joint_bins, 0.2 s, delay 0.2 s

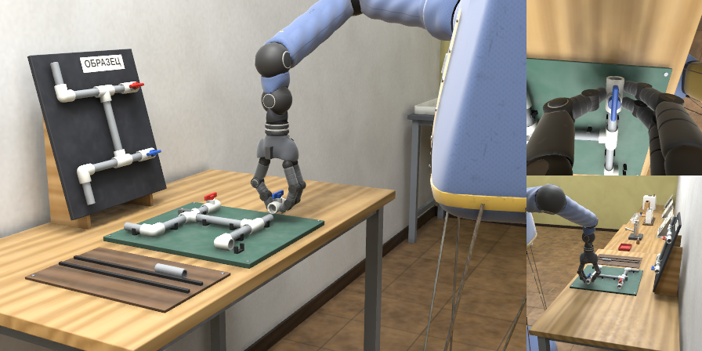R joints 106 52 -124 128 -68 -6 -3, 566 -298 50, 0 -1 -100, -97 25 0, 23, tips 0 -23 176, 15 23 177, -15 22 177. Torso joints 761. Base. Camera 129 1412 514, 26 -94 -22, -96 -27 -1

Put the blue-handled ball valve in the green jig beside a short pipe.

128 128 128 128 128 128 128 13 128 128 128 128 128 128 128 128 128 128 128 128 128
